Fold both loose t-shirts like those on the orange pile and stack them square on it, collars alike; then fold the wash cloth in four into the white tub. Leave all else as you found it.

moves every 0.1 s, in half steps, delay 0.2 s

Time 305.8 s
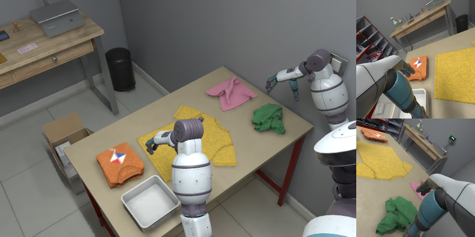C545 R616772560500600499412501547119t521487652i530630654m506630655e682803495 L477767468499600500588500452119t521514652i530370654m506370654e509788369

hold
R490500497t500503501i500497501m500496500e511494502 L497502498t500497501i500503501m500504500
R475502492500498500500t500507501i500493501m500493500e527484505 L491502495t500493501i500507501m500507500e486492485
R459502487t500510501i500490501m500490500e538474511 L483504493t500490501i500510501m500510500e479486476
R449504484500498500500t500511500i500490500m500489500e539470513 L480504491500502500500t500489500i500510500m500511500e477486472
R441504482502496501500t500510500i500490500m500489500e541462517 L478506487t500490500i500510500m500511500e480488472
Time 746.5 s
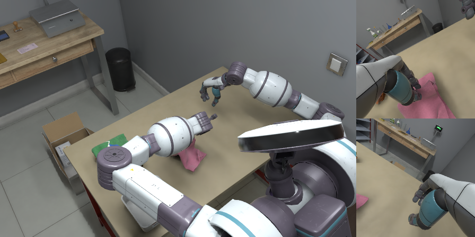C545 R527784567491599495432497573036t522530653i530586654m506586655e652765510 L494802515499600501575502434003t522460654i530435655m505436656e437719416

L500502500t501481495i499512496m501507497
L500510500t501490497i500502499m501497499
L500520500t500506499i500486501m501485500
L500528500t500516499i500475500m501479500
L500532500t499518499i499477499m500476498e502514501
L500532500i500483498m500486498e504512505
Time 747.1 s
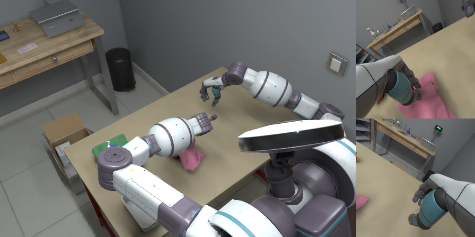C545 R527784567491599495432497573036t522530653i530586654m506586655e652765510 L494805515499600501575502434013t522461654i530428656m506427656e437721416

L500528500t500504500i500494499m500492499
L501526498
L500520500
L500516500
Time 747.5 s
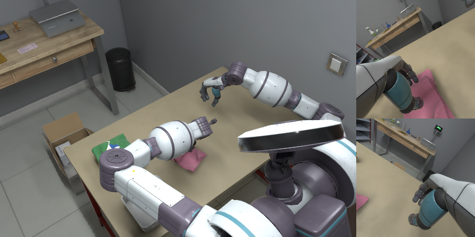C545 R527784567491599495432497573036t522530653i530586654m506586655e652765510 L494812515499600501575502434048t521476653i530408655m506408654e438724417

L500512500
L500508500
hold
L500502500
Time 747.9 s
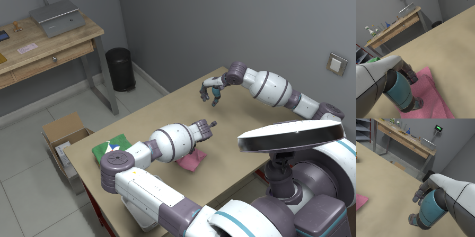C545 R527784567491599495432497573036t522530653i530586654m506586655e652765510 L494815515499600501575502434047t521476653i530408655m506408654e438726417

L500502500
L500504500
hold
hold
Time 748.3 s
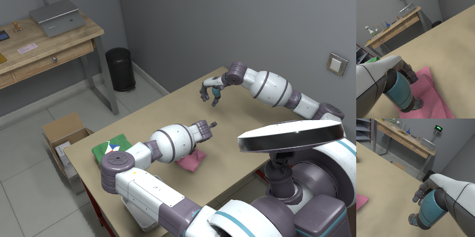C545 R527784567491599495432497573036t522530653i530586654m506586655e652765510 L494815515499600502575502434047t521476653i530408655m506408654e438726417

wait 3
L499500502t500499500i500501500m500501500
L497500505498498496500t500503500i500497500m500498500
L496500507495496492500t500506500i500494500m500494500
L495500509495496492500i500494500
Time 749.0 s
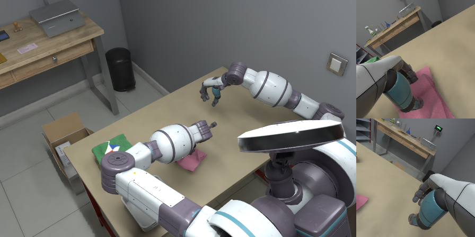C545 R527784567491599495432497573036t522530653i530586654m506586655e652765510 L494815516500600501576501435047t521476653i530408655m506408654e438727417

L495502509494496494500t500504500i500496500e504496505
L495502509494496494500
L496502507496496495500
L495506504498498496500
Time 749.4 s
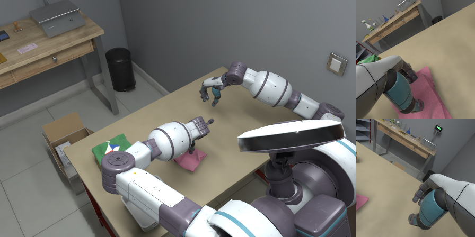C545 R527783567491599495432497573036t522530653i530586654m506586655e652764510 L493815517504600497578495437059t521482653i530402655m506402654e439726418

R500500500 L498506503
L500504500498500499500
L500504500
L500502500
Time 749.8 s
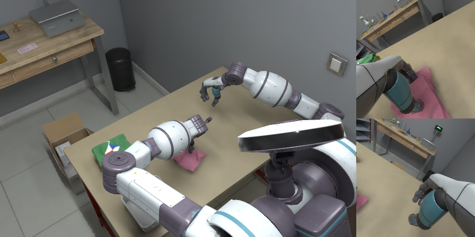C545 R527784567491599495432497573036t522530653i530586654m506586655e652765510 L493817518506600495578492438059t521482653i530402655m506402654e439727418

hold
hold
hold
L501504498504502505500
L502508497507504509500
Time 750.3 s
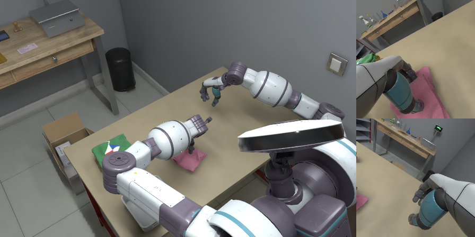C545 R527784567491599495432497573036t522530653i530586654m506586655e652765510 L493817518506600495578492438059t521482653i530402655m506402654e439728418

L503510495508504510500
L503508495507502509500
L500506496506502506500
L501504498
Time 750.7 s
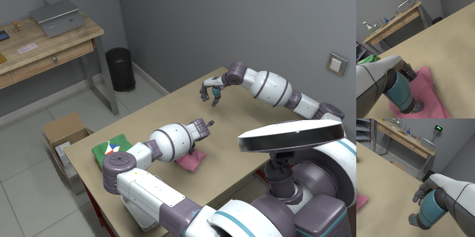C545 R527784567491599495432497573036t522530653i530586654m506586655e652765510 L493818517500600500577500436059t521482653i530402655m506402654e439728418

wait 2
Lt500502500i500499500m500498501
Lt500506499i500495500m500494500
Lt500511499i500491500m500490500
Lt500515499i500486500m500486500
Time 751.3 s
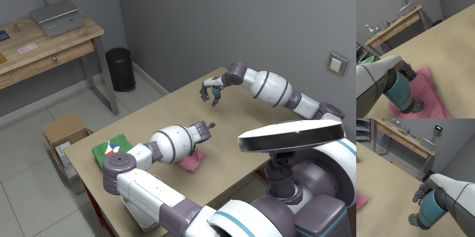C545 R527784567491599495432497573036t522530653i530586654m506586655e652765510 L493818517499600502576502436060t521482653i530401655m506401655e439729417

Lt500517499i500484499m500483499
Lt501518499i499483498m500482499
Lt501518499i499483498m500482499
Lt501517498i500484498m500483499
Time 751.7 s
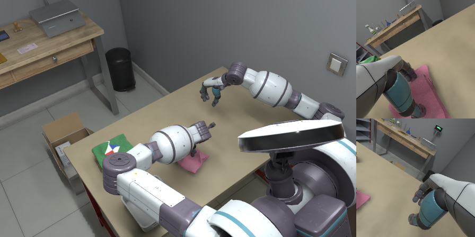C545 R527784567491599495432497573036t522530653i530586654m506586655e652765510 L493818517499600502576502436100t521502652i530382654m506381654e439729418

Lt501514496i500494500m500485498
Lt500511495i501501501m500487498
Lt500503498i500502501m500492499
Lt499495502m500497500
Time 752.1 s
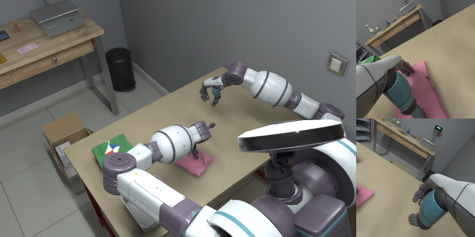C545 R527784567491599495432497573036t522530653i530586654m506586655e652765510 L493819517499600502576502436119t522519650i529368653m506364652e439729417

Lt502492504m500506502
Lt500493503i500501500m500510502
Lm500510502
Lt498497501m500508501
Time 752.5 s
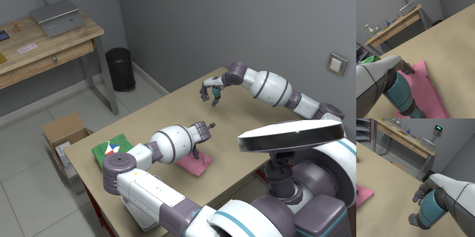C545 R527784567491599495432497573036t522530653i530586654m506586655e652765510 L493819517499600502576502436119t523516651i530370653m506363653e439729417

Lm500505501
Lt499498501m500504501
hold
hold
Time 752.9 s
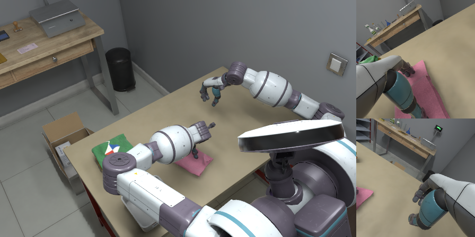C545 R527784567491599495432497573036t522530653i530586654m506586655e652765510 L493819517499600502576502436119t522514652i530370653m506370654e439729418

hold
Lt499499500
hold
hold
Lm500501500
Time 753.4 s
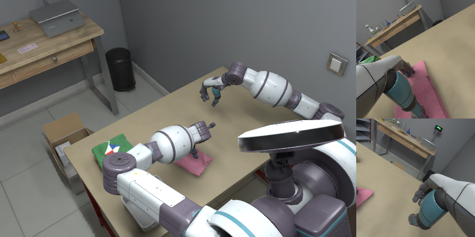C545 R527784567491599495432497573036t522530653i530586654m506586655e652765510 L493819517499600502576502436119t521513652i530370653m506371655e439729418

hold
Lm500500501
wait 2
Lt501500500
Lm500500499
Lt501501499
L500502500500500500500t500502499
Lt500503499
Lt499504498
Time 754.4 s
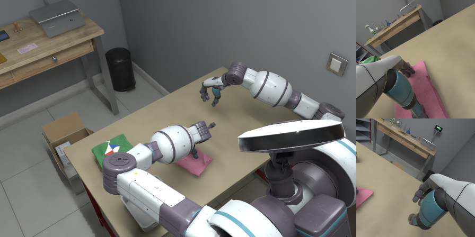C545 R527784567491599495432497573036t522530653i530586654m506586655e652765510 L493819517499600502576502436119t522514651i530370653m506370654e439729418

Lt499506498
hold
Lt500498501
Lt500495502
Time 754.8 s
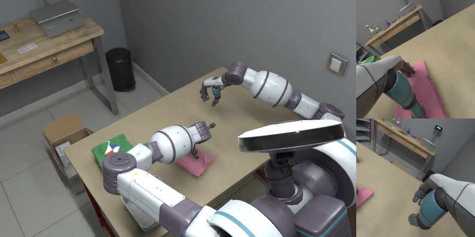C545 R527784567491599495432497573036t522530653i530586654m506586655e652765510 L493819517499600502576502436119t521519649i530370653m506370654e439729418

Lm500499500
hold
Lt500497501
hold
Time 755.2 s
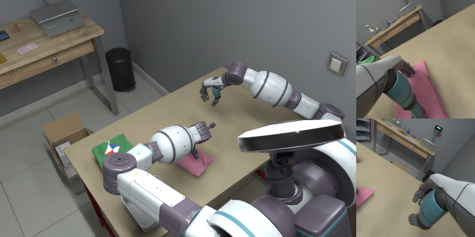C545 R527784567491599495432497573036t522530653i530586654m506586655e652765510 L493819517499600502576502436119t521514651i530370653m506369654e439729418

Lt501497501
Lm500500501
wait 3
Lt500501499
Lt500503499m500501500
Lt499504498
Lt499505498
Lm500500499
Lt500498501
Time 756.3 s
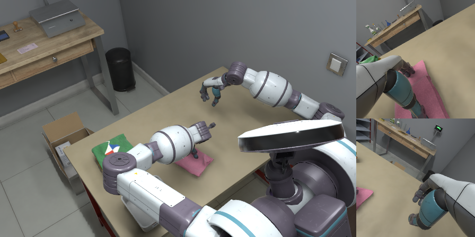C545 R527784567491599495432497573036t522530653i530586654m506586655e652765510 L493819517499600502576502436119t521516650i530370653m506370655e439729418

Lt501496502
hold
hold
Lt500498501
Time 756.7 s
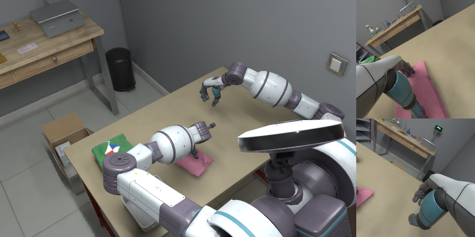C545 R527784567491599495432497573036t522530653i530586654m506586655e652765510 L493819517499600502576502436119t522515651i530370653m506369654e439729418

hold
Lm500501501
Lt500499500
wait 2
Lt500499500
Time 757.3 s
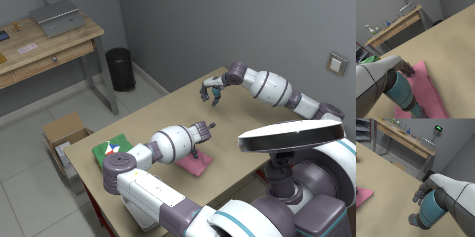C545 R527784567491599495432497573036t522530653i530586654m506586655e652765510 L493819517499600502576502436119t521514651i530370653m506370655e439729418

hold
Lt500501499
Lt500503498
Lt500505498m500501500
Lt500503499
Lt500499502
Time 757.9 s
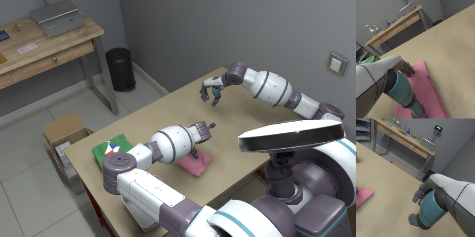C545 R527784567491599495432497573036t522530653i530586654m506586655e652765510 L493819517499600502576502436119t521516650i530370653m506370655e439729418

Lt500497502
Lt500497502
Lt500498501
L497498501496500495500
